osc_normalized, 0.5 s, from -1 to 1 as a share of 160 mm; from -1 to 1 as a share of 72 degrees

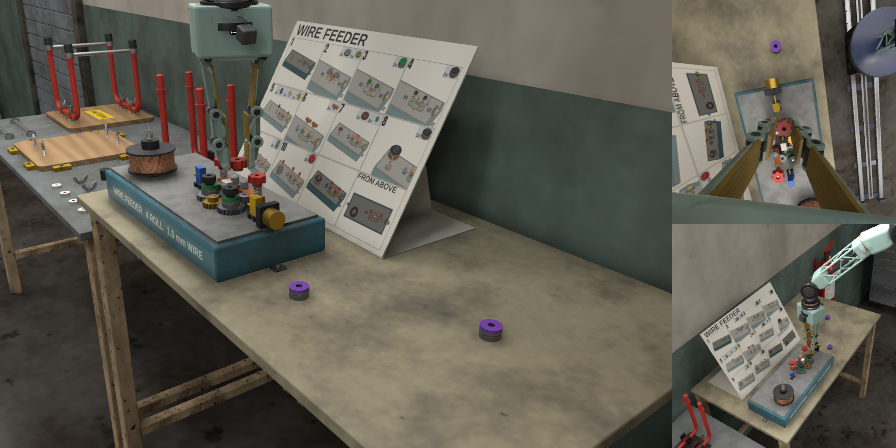R 823 287 1001, 0 -1 -100, -95 32 0, 28. Base. Camera 309 -644 1308, 57 73 -38, 79 -61 1

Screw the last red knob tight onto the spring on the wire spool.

[-0.045, 0.453, 0.082, -0.004, 0.000, 0.286, 1.00, 0.000, 0.000, 0.000]
